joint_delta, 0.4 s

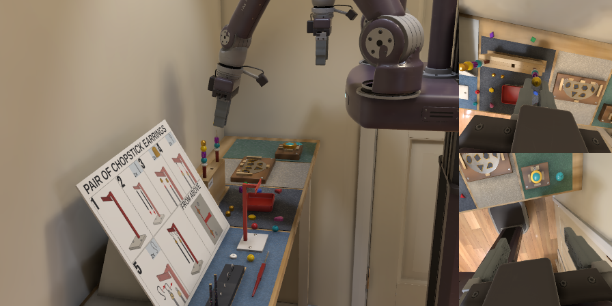R joints 40 -6 17 134 -1 35 -39, 238 -338 1127, 0 0 -100, 0 -100 0, 94. L joints -27 29 31 86 -13 24 38, 477 3 1010, 21 0 -98, -1 -100 0, 14. Torso joints 824. Base. Camera 117 1372 1389, 23 -92 -31, -97 -23 -2

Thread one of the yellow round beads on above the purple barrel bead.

L503525512489497471499486 B500500500
